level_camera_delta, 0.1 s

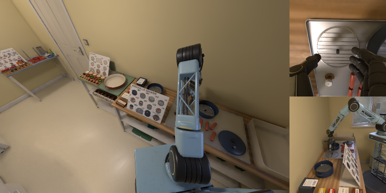R 474 841 708, 0 100 0, 87 0 -50, 89, tips 0 -65 176, 30 50 178, 0 48 178, -30 50 178. Base. Camera 933, 0 74 67, 100 0 0

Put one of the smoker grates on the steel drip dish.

R500500500500500500480t500512500i500489500m500489500r500489500 B500500500
